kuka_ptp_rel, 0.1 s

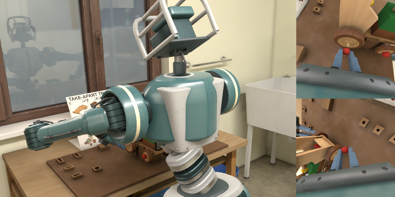R joints 86 48 -96 78 121 -73 -18, 511 -208 124, -12 52 -84, 61 -63 -48, 18. L joints 69 39 -89 101 97 -44 -38, 437 10 77, 1 -69 -72, -100 -1 0, 19. Torso joints 353. Base. Camera -709 647 640, 79 -56 -25, -58 -81 -4

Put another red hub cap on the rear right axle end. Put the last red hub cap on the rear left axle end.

R: PTP_REL {A1 -1.07, A2 1.94, A3 0.83, A4 2.32, A5 -0.52, A6 1.58, A7 -3.91}
R: GRIP(0.0)
L: PTP_REL {A1 -0.29, A2 0.07, A3 0.02, A4 0.15, A5 -0.22, A6 0.52, A7 -0.14}
L: GRIP(0.0)
